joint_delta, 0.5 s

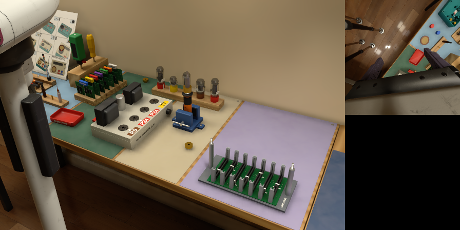R joints -111 109 64 141 67 94 -160, 469 181 256, 2 16 -99, 81 58 11, 110. Torso joints 645. Base. Camera -347 -587 751, 80 25 -55, 27 -96 -4

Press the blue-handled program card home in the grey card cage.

R499500499501499500500500 B552489500
